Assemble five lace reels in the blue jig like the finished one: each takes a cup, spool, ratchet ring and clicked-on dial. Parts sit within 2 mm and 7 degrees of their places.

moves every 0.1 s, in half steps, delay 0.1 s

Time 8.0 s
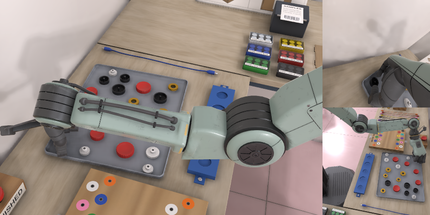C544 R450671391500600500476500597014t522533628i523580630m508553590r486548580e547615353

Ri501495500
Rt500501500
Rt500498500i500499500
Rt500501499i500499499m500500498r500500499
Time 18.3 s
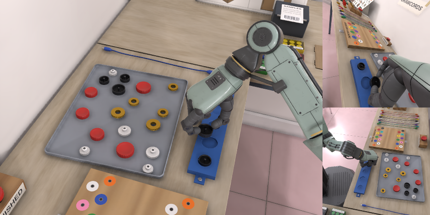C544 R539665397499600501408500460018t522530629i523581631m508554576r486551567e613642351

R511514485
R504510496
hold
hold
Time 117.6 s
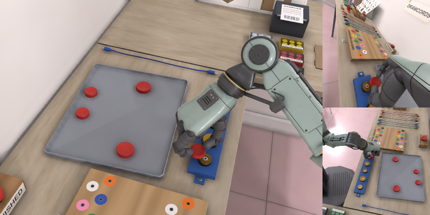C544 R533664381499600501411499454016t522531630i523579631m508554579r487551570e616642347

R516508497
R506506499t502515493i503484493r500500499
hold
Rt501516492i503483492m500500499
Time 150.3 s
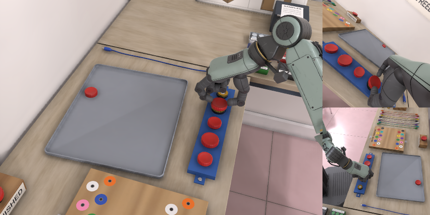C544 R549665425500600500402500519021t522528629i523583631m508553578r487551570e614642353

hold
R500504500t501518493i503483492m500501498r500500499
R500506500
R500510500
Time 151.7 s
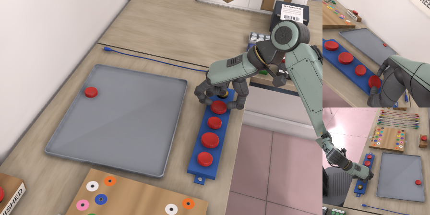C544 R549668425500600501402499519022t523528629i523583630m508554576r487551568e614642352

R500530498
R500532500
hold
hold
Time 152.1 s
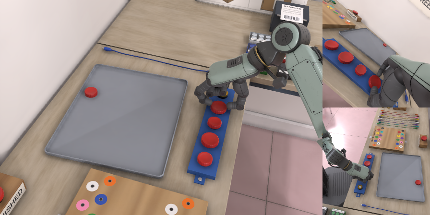C544 R549668425499600501402499519022t523528628i523584629m508554576r487551568e614642352

R500518498t501511497i502489497
R500506498t500501500i500499500
R500500498t500499500i500501500
R500496498
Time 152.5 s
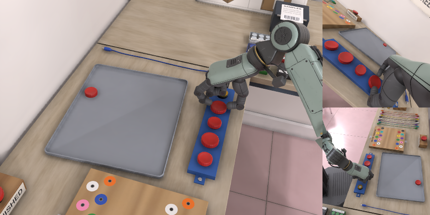C544 R549668425500600500402500519022t523527628i523584630m508554576r487551568e614642352

R500490500t500498500i500502500
R496486500500504500500t500497500i500504500m500499503r500499503
R482486504500514500500t499497500i499504500m500498508r500499506
R466486505500522500500m500498509r500497508
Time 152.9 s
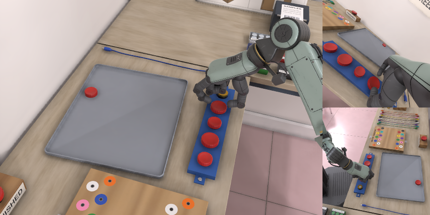C544 R547665425500600500403500524027t522524628i522587630m508553579r487550571e613642353

R440488507500528500500m500499508r500498508
R419492511500532500500i500501500m500500506
R405498514502534500500r500500503
R397500515502534502500i500501501r500500502
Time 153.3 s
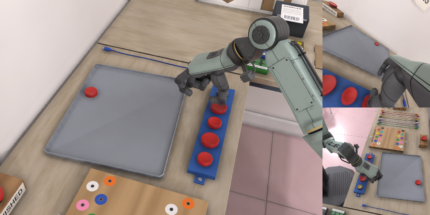C544 R531664428501600500411501546028t522524628i522589630m508552588r487548578e608641357

R393500513500534502500
R393500513500534502500m500500501
R393500513502534502500
R395500515502534502500
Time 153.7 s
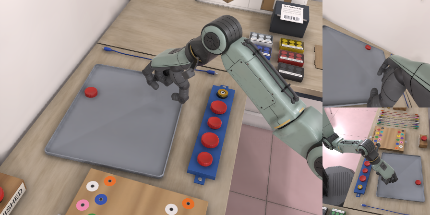C544 R507664431501600499427501568028t522524628i522590631m508552589r487548580e594638364

R395500515502534502500
R395500515502534502500
R395500513502534500500
R399500513500532500500
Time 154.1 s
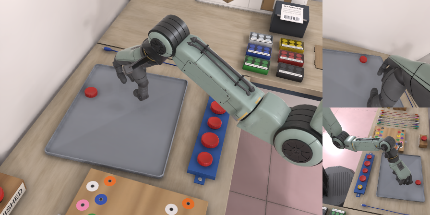C544 R483664434501600500447501585028t522524628i522590631m508552590r487548580e575630370

R411504512500530502500
R423508513502530502500
R439514509502528502500
R454522506502526500500
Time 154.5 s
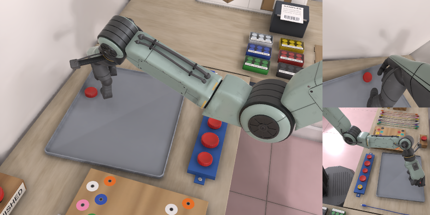C544 R466666437500600500467500595028t522524628i522590631m508552590r487548580e557618374

R472524504502518500500
R490516503500508502500
R500508502
R502502502500502500500
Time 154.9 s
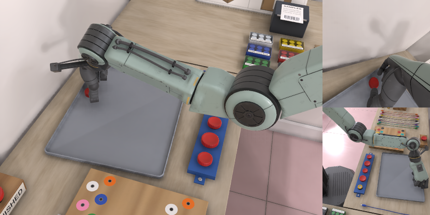C544 R462669438500600500476500597028t522524628i522590631m508552590r487548580e552614375

hold
hold
R500506500t501501501i500499500
R500512500t500505501i500495500
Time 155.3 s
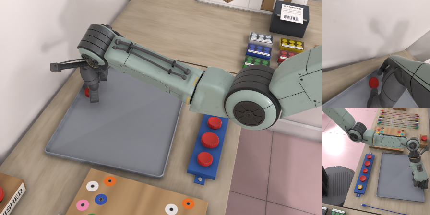C544 R462670438500600500476500597028t522524628i522590631m508552590r487548580e552614375

R500510500
R500506500t500505500i500495500
Ri501495500
Ri501495500
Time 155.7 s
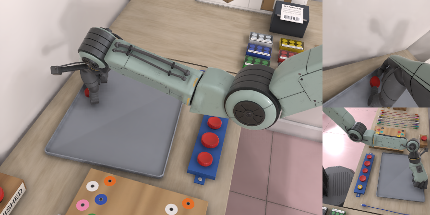C544 R462672438500600500476500597019t522529629i523583631m508552590r487548580e552614375

Rt501502500i501495500
Rt500502500i500495500
Rt500499499i500499499
Rt500502498i500497498m500500498r500500499
R500498500m500500497r500500497
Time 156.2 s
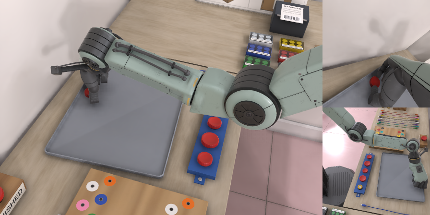C544 R462672438500600500476500597017t522529629i523579631m508552590r487548580e552614375

R500492500t500505499i500496499
R500482500t500503499m500500498r500501497
R504472500500498500500i501496499m500500498
R516468499500496500500
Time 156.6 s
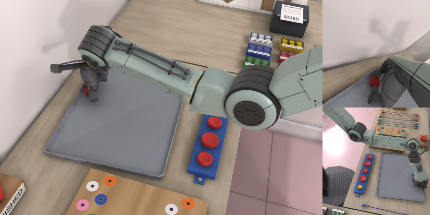C544 R462669438500600500476500597015t522531629i523579631m508552586r487549576e553614375

R532470499500496500500i501495498
R556478501500494500500
R577486504500494500500t500504499i501494498m500500499r500500499
R591496504500494500500
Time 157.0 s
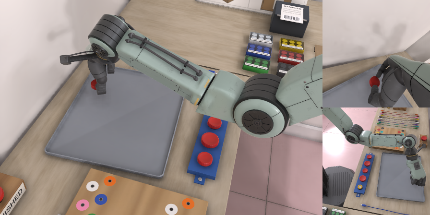C544 R472663438500600500472500596015t522531629i523580631m508552585r487549576e563623373

R597500504500492498500t500506498i501492497m500501498r500500498
R600502501500492498500
R601502503498494498500t500508497i501491497m500500498r500500498
R599502504498494498500
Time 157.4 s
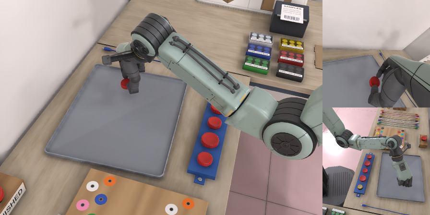C544 R493662438499600501467499594016t522531629i523579631m508553583r487549574e580633369

R599502504500492498500t500509496i502490496m500500498
R599502504500492498500
R599500504500494500500t501510496i502488495r500501499
R598500502500494500500
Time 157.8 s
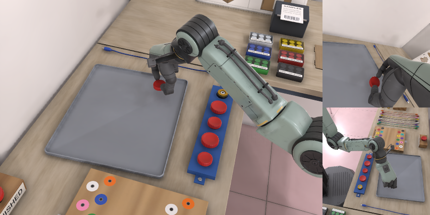C544 R515662439500600500462499592015t522531629i523579631m508553581r487549573e596639363

R598502502500494498500t501511495i502487494m500500498r500501498
R599502504500494498500
R597502504500492498500t501513495i503486494r500500498
R591504502500492498500
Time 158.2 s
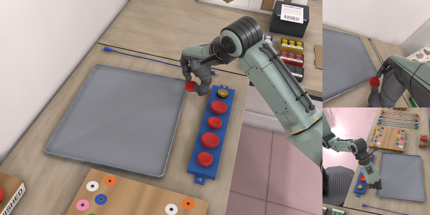C544 R537662439499600501457499590015t523531629i523579631m508553579r487551571e609641355

R579506503500494498500
R556508503500496498500t501514494i502485493m500501498r500501499
R534510501500496498500
R518510500t501516493i502484492r500501499
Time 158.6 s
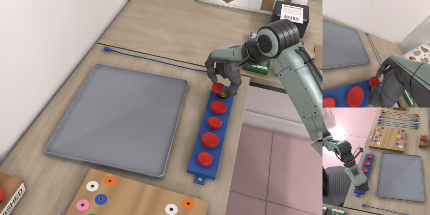C544 R553664440500600501452499588016t523531630i524579631m508553578r487551569e615642349

hold
R500502500t501517493i503483492m500500499r500500499
hold
hold
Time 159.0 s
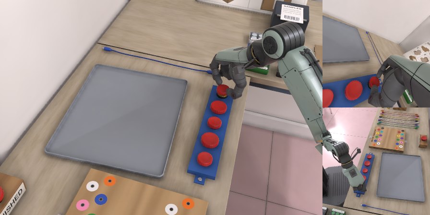C544 R554665440500600500452500588016t523531630i523579631m508554577r487551568e615642349

hold
R500504500
R500506500
R500510500
R500512500
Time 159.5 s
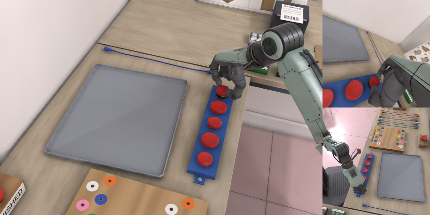C544 R554666440500600500452500588016t523531630i523579631m508554577r487551568e615642349

R502512500
R500510500
R500510498
hold
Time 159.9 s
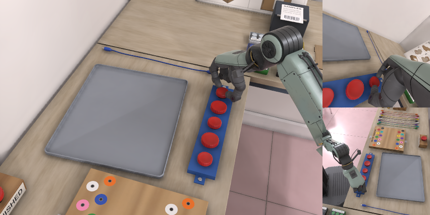C544 R554668440500600501452499588016t522531629i523579631m508554577r487551568e616642348

R500510500498500500500
hold
hold
R500516498t501520491i504480490m500500499r499500499
R500524498t501521491i504479489
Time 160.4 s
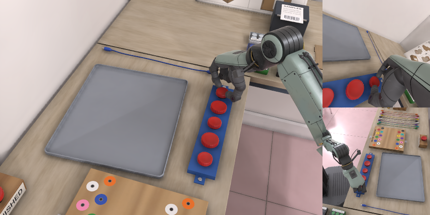C544 R554668440500600500452499588016t522531629i523579631m508554577r487551568e616642348

R500528498
R500530500t502521491
R500532500
hold
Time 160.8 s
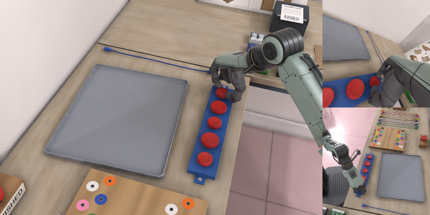C544 R554668440499600501452499588016t522531628i523579630m508554576r486551567e616642348

hold
R500518500t501516494i503483493
R500506500t500506498i501494498
R500500500t500499500i500500501
R500496500i500501500
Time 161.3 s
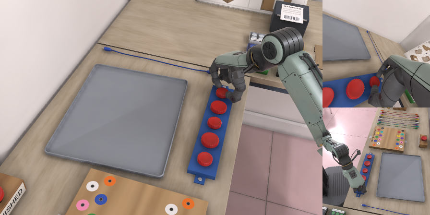C544 R554668440500600500452500588016t522531629i523579630m508554576r486551567e616642348

R500488498t500498500
R498478498t500498500i500502500
R498460498t500496500i499506500m500499506r500498505
R497444494t500494500i499508500m500498509r501499506
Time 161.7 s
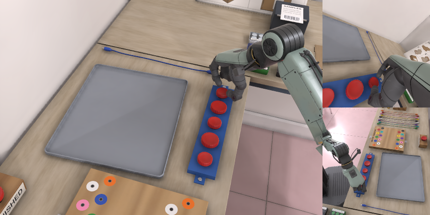C544 R554664440500600500452500588019t522529629i523581630m508554576r486551567e615642350

R493428485m500499510r500500508
R488420475m500500507r500499507
R485434465m500500505r500499506
R480452460r501498504
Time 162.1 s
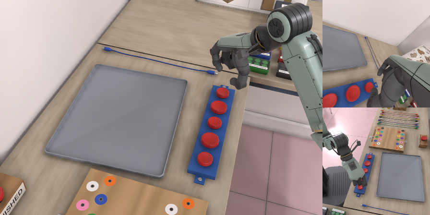C544 R552648436500600501452499588027t522524629i522588630m508552587r486549577e611642354

R483472463
R488486473
R493494485m500501501
R495498492
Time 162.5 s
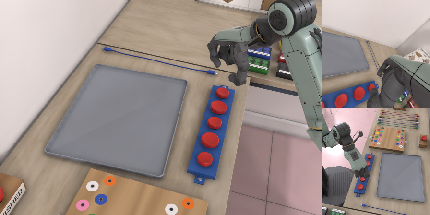C544 R549643428500600500452500588027t522524629i522588630m508552589r487548580e610642354

hold
hold
hold
hold
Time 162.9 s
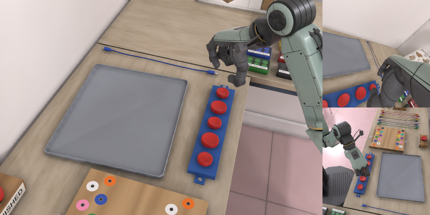C544 R549643428500600500452500588028t522524629i522588630m508553590r487548580e610642354

hold
hold
hold
hold
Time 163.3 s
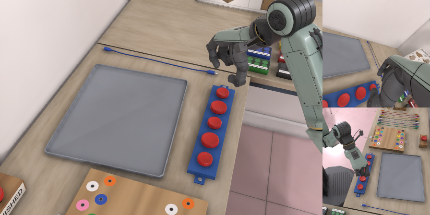C544 R549643428500600500452500588028t522524629i522588630m508553590r487548580e610642355

hold
hold
hold
hold
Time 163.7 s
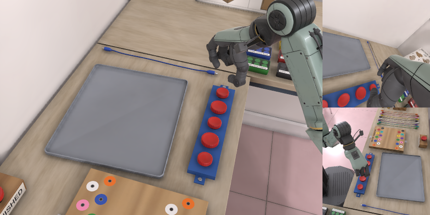C544 R549643428500600500452500588028t522524629i522588630m508553590r487548580e610642355

done
